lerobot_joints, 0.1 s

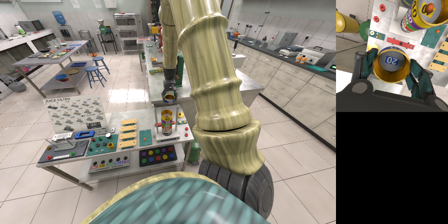R joints 143 11 -27 109 14 -34 -9, 637 -521 271, 0 0 -100, 50 87 0, 78. Torso joints 710. Base. Head -41 44. Camera 113 -55 802, 55 -47 -70, -65 -76 0
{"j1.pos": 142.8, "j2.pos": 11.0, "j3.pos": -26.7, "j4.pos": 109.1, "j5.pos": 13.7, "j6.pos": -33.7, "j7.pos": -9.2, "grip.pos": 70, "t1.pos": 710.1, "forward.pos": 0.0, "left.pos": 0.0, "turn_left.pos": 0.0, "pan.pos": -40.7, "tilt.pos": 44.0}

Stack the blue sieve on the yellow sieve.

{"j1.pos": 147.1, "j2.pos": 7.7, "j3.pos": -26.1, "j4.pos": 114.9, "j5.pos": 14.1, "j6.pos": -33.6, "j7.pos": -7.9, "grip.pos": 61, "t1.pos": 710.1, "forward.pos": 0.0, "left.pos": 0.0, "turn_left.pos": 0.0, "pan.pos": -40.7, "tilt.pos": 44.0}
